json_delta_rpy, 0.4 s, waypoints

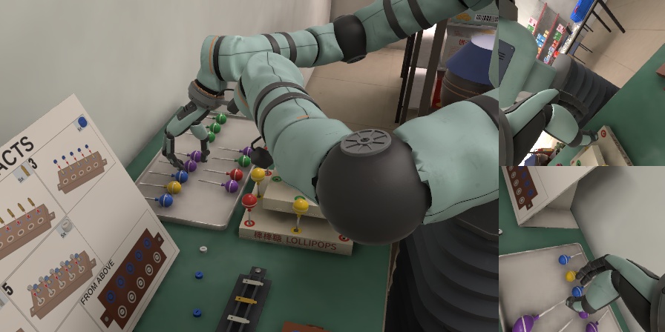R 568 -121 870, -17 -4 -98, 95 24 -18, 32, tips 12 17 104, 20 62 106, 6 61 106. L 323 67 940, -4 -19 -98, 100 -7 -2, 32, tips 13 -17 105, 20 -61 106, 5 -62 105. Base. Camera 403 713 1398, 6 -84 -54, -100 -8 2

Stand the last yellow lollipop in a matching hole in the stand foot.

{"right": {"position": {"x": 27.2, "y": 14.5, "z": -6.1}, "rotation": {"roll": 0.4, "pitch": -0.2, "yaw": 26.2}, "grip": 0.40, "thumb": {"thumb_x": 0.2, "thumb_y": -0.6, "thumb_z": 0.0}, "index": {"index_x": 0.0, "index_y": 0.2, "index_z": 0.0}, "middle": {"middle_x": 0.0, "middle_y": 0.1, "middle_z": 0.0}}, "left": {"position": {"x": 0.1, "y": 0.2, "z": 0.0}, "thumb": {"thumb_x": 0.2, "thumb_y": -0.1, "thumb_z": 0.0}, "index": {"index_x": 0.0, "index_y": -0.1, "index_z": 0.0}, "middle": {"middle_x": 0.0, "middle_y": -0.1, "middle_z": 0.0}}, "base": {"forward": 0.1, "left": 0.0, "turn_left": 0.0}}
